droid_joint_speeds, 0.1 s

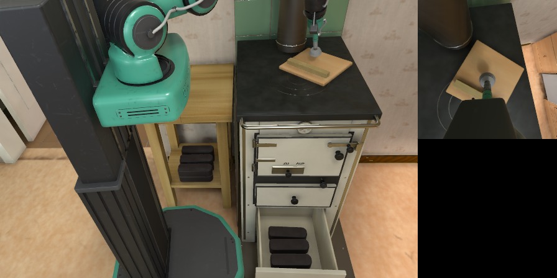R joints -37 78 -3 43 6 44 -43, 605 440 909, 21 24 -95, 96 -25 15, 40. Torso joints 804. Camera 213 -630 1493, -3 74 -68, 100 -3 -8

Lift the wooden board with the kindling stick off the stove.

[0.00, 0.27, -0.03, -0.24, 0.00, 0.00, 0.00, 0.00, 0.000]
